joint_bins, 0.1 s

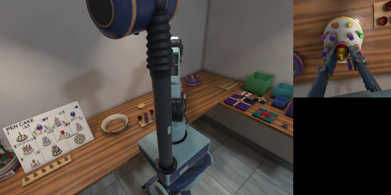R joints 46 52 3 53 -4 75 132, 485 -469 226, -2 -3 -100, -7 100 -3, 37. Torso joints 376. Base. Camera -355 355 773, 72 -44 -53, -57 -81 -11

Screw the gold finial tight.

128 128 128 128 128 128 128 80 128 128 128 128
